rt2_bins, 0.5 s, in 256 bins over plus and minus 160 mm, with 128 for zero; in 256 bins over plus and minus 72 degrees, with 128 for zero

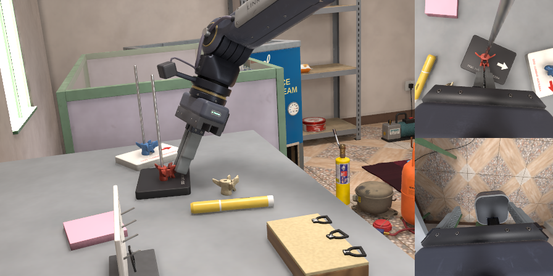R 438 81 131, 0 0 -100, 0 -100 0, 110. L 591 583 33, -1 46 -89, 100 3 1, 2. Camera -180 788 294, 92 -30 -26, -34 -94 -8

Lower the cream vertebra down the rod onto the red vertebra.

0 128 128 128 128 128 128 0 129 128 128 128 128 128 223
